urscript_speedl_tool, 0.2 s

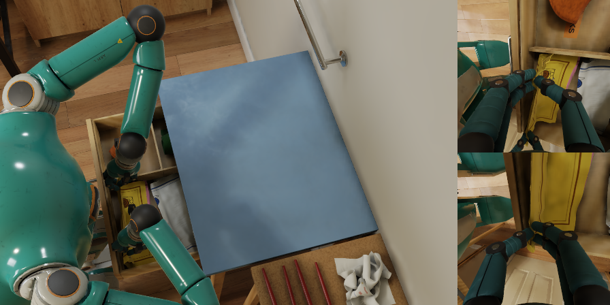R -211 1415 336, -30 95 -8, 92 31 25, 0, tips 0 -9 146, 12 4 147, -12 4 147. L -255 1409 525, -29 95 -8, 92 30 25, 0, tips 0 9 146, 12 -4 147, -12 -3 147. Base. Camera 2180, 4 91 41, 100 -5 0

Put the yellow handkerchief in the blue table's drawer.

speedl(in_tool([-0.001, -0.030, 0.055, 0.10, -0.04, -0.02]), a=5) # right
rq_move(254) # right
set_thumb([0.000, 0.000, 0.000]) # right
set_index([0.000, 0.000, 0.000]) # right
set_middle([0.000, 0.000, 0.000]) # right
speedl(in_tool([-0.003, -0.025, 0.049, 0.11, 0.00, 0.00]), a=5) # left
rq_move(255) # left
set_thumb([0.000, 0.000, 0.000]) # left
set_index([0.000, 0.000, 0.000]) # left
set_middle([0.000, 0.000, 0.000]) # left
set_base([0.000, 0.000, 0.00])
